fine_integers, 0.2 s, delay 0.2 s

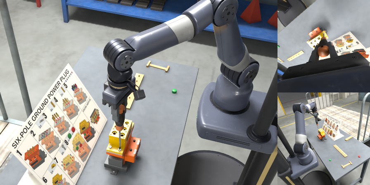R 412 394 1123, 0 0 -100, 25 97 0, 31. Base. Camera 187 1100 1893, 17 -72 -68, -96 -27 4
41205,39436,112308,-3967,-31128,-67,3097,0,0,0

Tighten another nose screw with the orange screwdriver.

40950,39274,111949,-14701,-27732,-45,2126,-13,-5,0
